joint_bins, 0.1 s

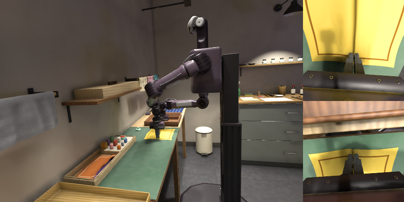R joints -6 -1 8 97 -34 -90 -65, 407 -230 14, 0 0 -100, -100 -1 0, 3. L joints 66 5 -106 73 -65 -18 68, 406 -24 14, 1 0 -100, -100 -1 -1, 3. Torso joints 803. Base. Camera 81 1219 519, 27 -95 -17, -96 -26 -7

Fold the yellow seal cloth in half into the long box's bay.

128 128 128 128 128 128 128 11 128 128 128 128 128 128 128 11 128 128 128 128
